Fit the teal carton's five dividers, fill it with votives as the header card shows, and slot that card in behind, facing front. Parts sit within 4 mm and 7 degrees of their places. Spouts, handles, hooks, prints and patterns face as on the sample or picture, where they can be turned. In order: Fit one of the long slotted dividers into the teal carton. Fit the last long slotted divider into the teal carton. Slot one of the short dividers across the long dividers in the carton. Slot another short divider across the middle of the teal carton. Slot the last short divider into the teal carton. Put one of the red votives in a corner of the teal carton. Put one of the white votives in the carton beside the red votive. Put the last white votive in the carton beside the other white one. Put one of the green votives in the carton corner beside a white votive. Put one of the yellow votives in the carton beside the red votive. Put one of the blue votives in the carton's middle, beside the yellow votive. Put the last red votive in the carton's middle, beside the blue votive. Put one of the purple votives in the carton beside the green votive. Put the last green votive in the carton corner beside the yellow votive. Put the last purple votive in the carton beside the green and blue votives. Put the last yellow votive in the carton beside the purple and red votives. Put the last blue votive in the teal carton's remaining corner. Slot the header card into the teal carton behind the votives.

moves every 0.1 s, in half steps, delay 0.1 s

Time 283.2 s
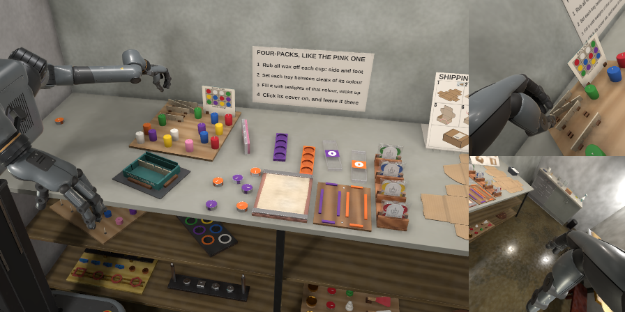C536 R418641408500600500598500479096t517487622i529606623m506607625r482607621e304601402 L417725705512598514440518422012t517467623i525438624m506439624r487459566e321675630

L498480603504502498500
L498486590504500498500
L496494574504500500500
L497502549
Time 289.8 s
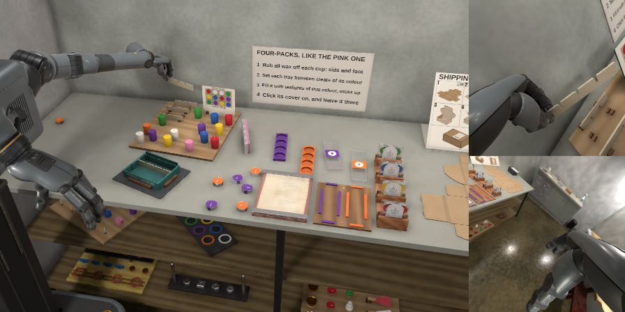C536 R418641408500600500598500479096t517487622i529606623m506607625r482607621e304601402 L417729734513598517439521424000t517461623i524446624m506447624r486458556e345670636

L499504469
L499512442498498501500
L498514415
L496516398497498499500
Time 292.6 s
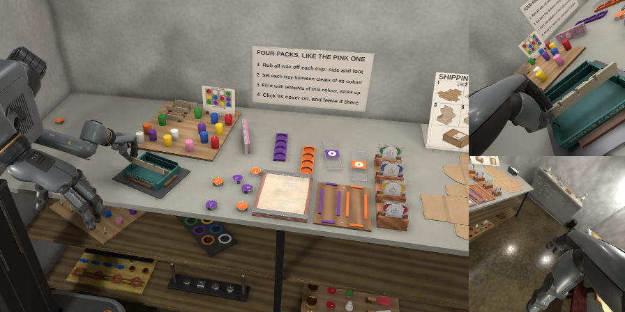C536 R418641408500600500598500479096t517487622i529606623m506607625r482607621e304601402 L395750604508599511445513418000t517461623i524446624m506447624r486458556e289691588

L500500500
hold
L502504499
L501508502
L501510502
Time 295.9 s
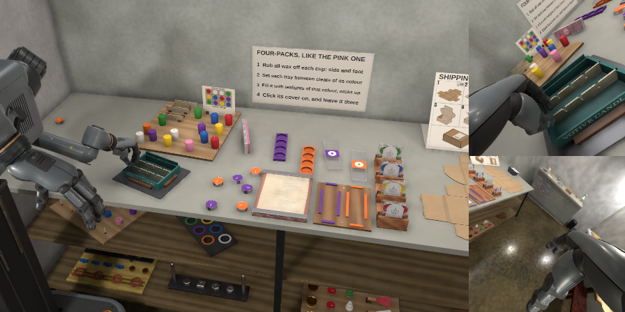C536 R418641408500600500598500479096t517487622i529606623m506607625r482607621e304601402 L395754604508599510445513418007t516465623i525441624m506442624r486458556e290692587

L522458550498496501500t500501500r500502506e517504527
L536472576498494501500t500501500r500503507e531512538
L543486595498494501500t500502501m500499501r500501506e543516543
L546494605498494501500r500500504e548518545
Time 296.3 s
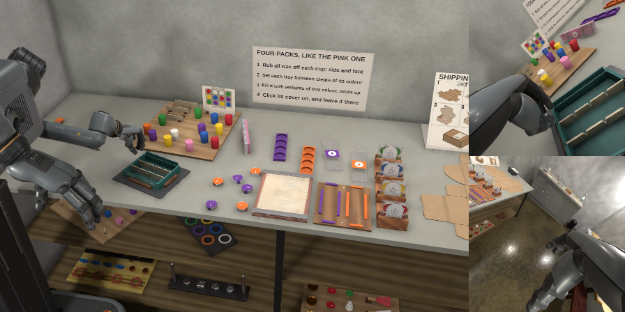C536 R418641408500600500598500479096t517487622i529606623m506607625r482607621e304601402 L401746616507599509447511416011t516467623i525439624m506439624r487460563e293693592

L544496605498492501500i500499500r500499503e551516545
L543496604498492501500e556512545
L542496605498492501500e556506545
L540498606498492501500e556502543
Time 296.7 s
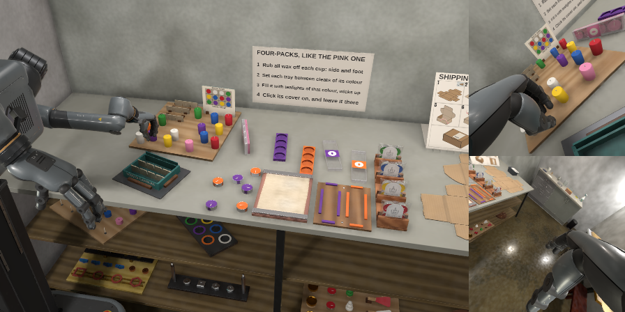C536 R418641408500600500598500479096t517487622i529606623m506607625r482607621e304601402 L410746639505600507452509413013t516468624i525438624m506438625r487460566e304696602

L536498607498492501500e558500542
L535498608499492503500e558496542
L530498608499492503500e558492542
L524498610496490502500e556488538
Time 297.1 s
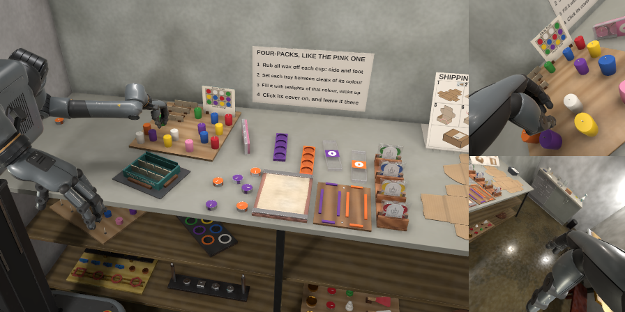C536 R418641408500600500598500479096t517487622i529606623m506607625r482607621e304601402 L418745662503600505457506410013t516468624i525438624m506438625r487459566e317696611

L518498611496488502500e557486535
L513502611499490503500e558484533
L509508604499490503500e559482530
L506518588498490501500
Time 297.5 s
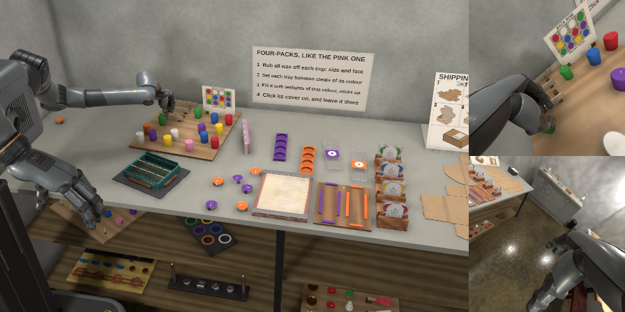C536 R418641408500600500598500479096t517487622i529606623m506607625r482607621e304601402 L422745685501600502464502407013t516468624i525438624m506438625r487459566e330693619

L503528566498494501500
L501530536501498502500
L500526513
L499516503
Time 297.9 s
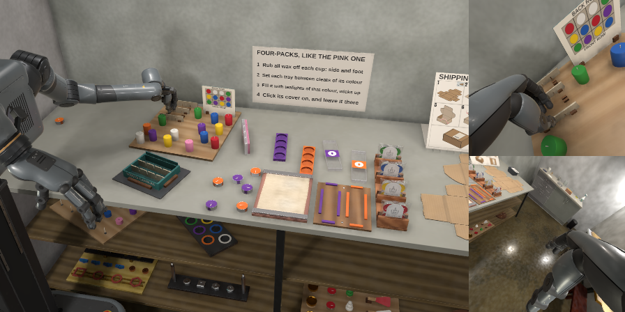C536 R418641408500600500598500479096t517487622i529606623m506607625r482607621e304601402 L423751697500600500468500405013t516468624i525438624m506438625r487459566e340691623

hold
hold
hold
L498510501500498500500
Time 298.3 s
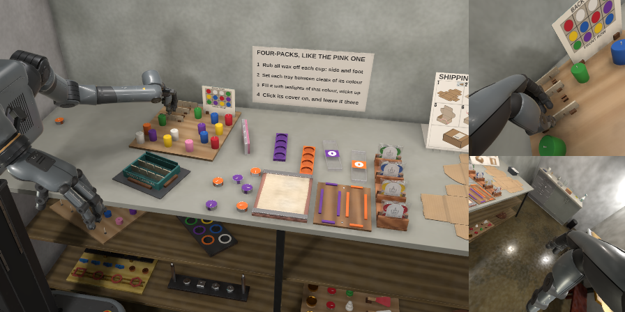C536 R418641408500600500598500479096t517487622i529606623m506607625r482607621e304601402 L423752698500600501468501405013t516468624i525438624m506438625r487459566e341691622

L497520504
L499524503
L501522502t500496500i500501501m500503500
L500520500t500493500i500503501m500505500
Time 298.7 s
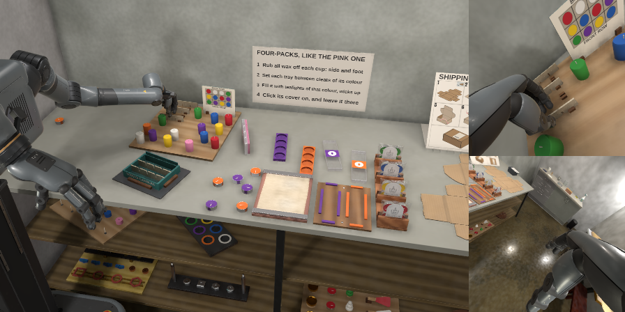C536 R418641408500600500598500479096t517487622i529606623m506607625r482607621e304601402 L423756698500600501469501405013t516468624i525438624m506438625r487459566e342692622

L498518501i500504500m500505500
Lt500494500i499507500m500506500
Lt500495500i499506500m500506500
Lt500497500i499506500m500503500
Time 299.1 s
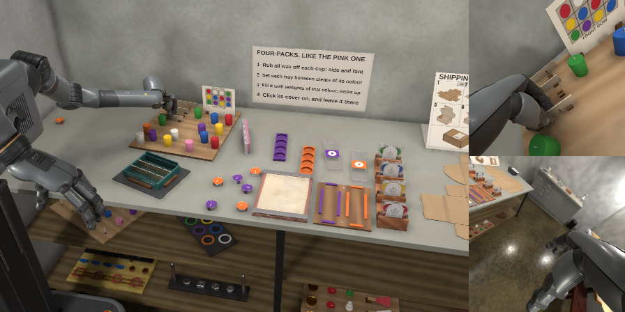C536 R418641408500600500598500479096t517487622i529606623m506607625r482607621e304601402 L423759698500600501469501405000t516461624i524444625m506445625r487459566e344693621

Lt501494498i500502499m500502499
Lt502486494i500505497m500505496r500500498
Lt503480492i499507496m500508495r500500497
Lt503481492i499509496m500509495
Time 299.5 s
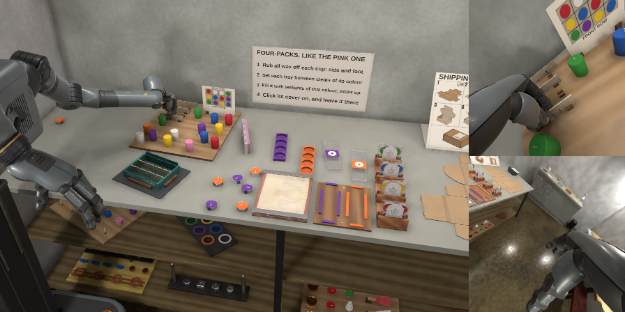C536 R418641408500600500598500479096t517487622i529606623m506607625r482607621e304601402 L422759698500600501469501405000t516460624i524445625m506445625r487459565e344693621

Lr500500497
L500498500r500500497
L500484500
L502468499r500500497
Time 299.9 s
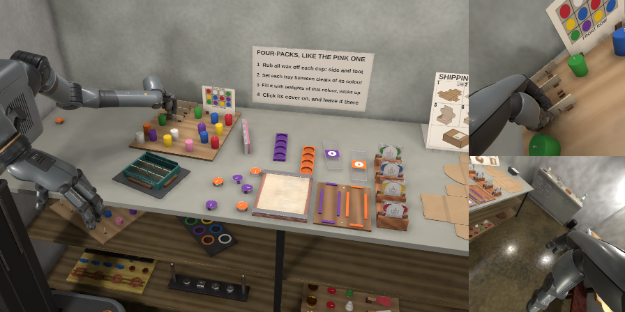C536 R418641408500600500598500479096t517487622i529606623m506607625r482607621e304601402 L422758698500600501469501405000t516459623i524445625m506445625r487459561e343693621

L501448493502502499500
L499434485500506500500
L498432462500518500500r500499498
L499438442500530500500e437482509
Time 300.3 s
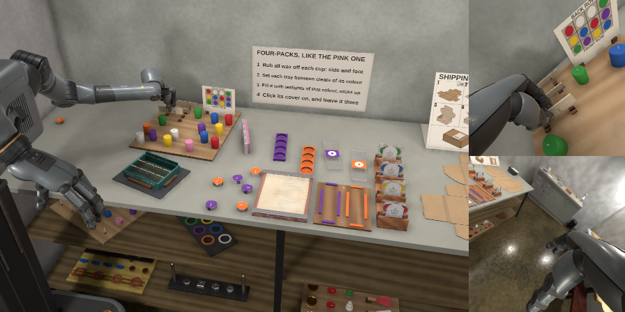C536 R418641408500600500598500479096t517487622i529606623m506607625r482607621e304601402 L423747696501600501465502406000t516459623i524445625m506445625r487459559e339691622

L496458428500536500500
L497476425499538498500r500499498
L498494424499538498500
L500500423499538498500
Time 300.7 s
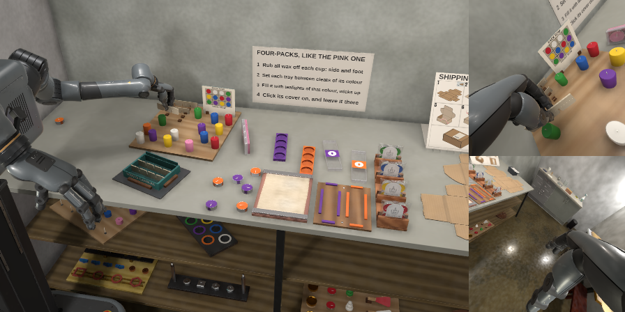C536 R418641408500600500598500479096t517487622i529606623m506607625r482607621e304601402 L422738680502600502442503419000t516459623i524445625m506445625r487458557e325688623

L498504424499538498500
L497506425499538498500
L498506424499538498500e465480503
L498504424499538498500
